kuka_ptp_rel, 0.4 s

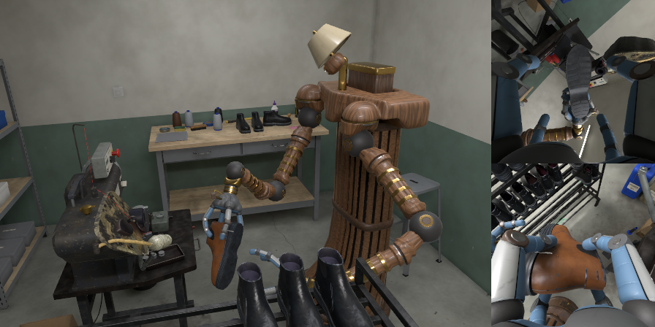R joints -30 39 -8 92 12 -92 138, 723 278 992, 40 47 -78, 2 -86 -51, 74, tips 0 -54 177, 41 -3 176, -4 39 176, -47 2 176. L joints 100 66 -119 95 2 40 -36, 629 447 907, 75 -66 -1, 66 75 -4, 167, tips 0 93 179, 94 0 179, 0 -94 179, -94 0 179. Torso joints 325. Base. Camera 975 1619 1823, -25 -90 -36, -96 28 -4

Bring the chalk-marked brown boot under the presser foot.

R: PTP_REL {A1 0.02, A2 0.02, A3 0.02, A4 -0.09, A5 0.04, A6 0.05, A7 -0.04}
R: GRIP(59.0)
L: PTP_REL {A1 -4.23, A2 -1.00, A3 1.45, A4 -1.19, A5 0.05, A6 -2.09, A7 0.84}
L: GRIP(155.7)
L: SET_thumb({thumb_x 0.0, thumb_y -8.0, thumb_z 0.1})
L: SET_index({index_x -5.3, index_y 0.0, index_z 0.1})
L: SET_middle({middle_x 0.0, middle_y 5.4, middle_z 0.1})
L: SET_ring({ring_x 5.4, ring_y 0.0, ring_z 0.1})
SET_base({forward 0.0, left -0.1, turn_left -0.04})
